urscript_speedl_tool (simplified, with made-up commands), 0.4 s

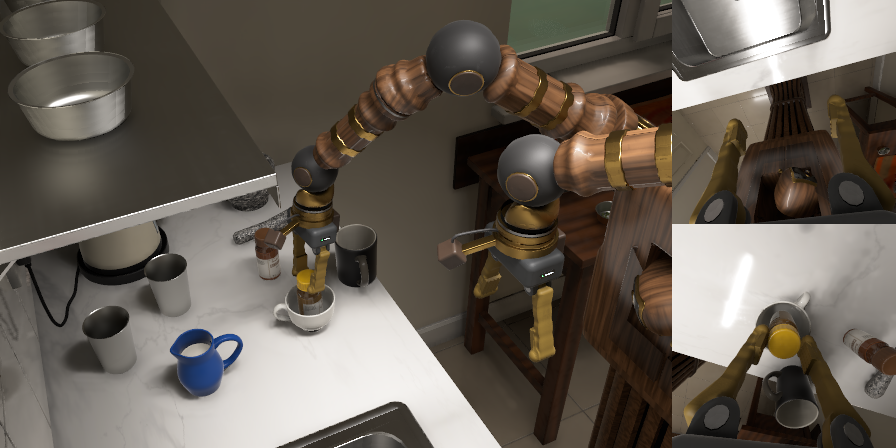R -86 809 889, -12 99 -7, -53 0 85, 38. L 181 616 591, 0 100 -1, -40 1 92, 100. Camera 924, -3 62 79, 100 5 0

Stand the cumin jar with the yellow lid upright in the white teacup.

right: speedl(in_tool([-0.002, 0.000, 0.007, 0.00, 0.00, 0.00]), a=5)
right: rq_move(255)
left: speedl(in_tool([0.000, 0.000, 0.000, 0.00, 0.00, 0.00]), a=5)
left: rq_move(0)
